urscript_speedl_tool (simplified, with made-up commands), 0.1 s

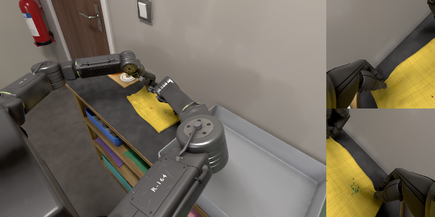R 69 574 586, -2 100 -3, 66 3 75, 0, tips 13 32 105, 15 43 106, 5 37 58, -8 34 52, -18 33 47. L -58 574 735, -3 100 -2, -74 -3 -67, 0, tips 12 -35 106, 14 -45 106, 5 -37 59, -8 -34 52, -17 -33 47. Base. Camera 1402, 1 69 72, 100 -1 0

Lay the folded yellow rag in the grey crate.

right: speedl(in_tool([-0.001, -0.027, -0.061, 0.00, 0.00, 0.00]), a=5)
right: rq_move(254)
right: set_thumb([0.000, 0.000, 0.000])
right: set_index([0.000, 0.000, 0.000])
right: set_middle([0.000, 0.000, 0.000])
right: set_ring([0.000, -0.001, -0.010])
right: set_little([0.000, 0.000, 0.000])
left: speedl(in_tool([0.000, 0.030, -0.063, 0.00, 0.00, 0.00]), a=5)
left: rq_move(253)
left: set_thumb([0.000, 0.000, 0.000])
left: set_index([0.000, 0.000, 0.000])
left: set_middle([0.000, 0.000, -0.013])
left: set_ring([0.000, 0.000, 0.000])
left: set_little([-0.004, 0.002, -0.012])
set_base([0.000, 0.000, 0.00])
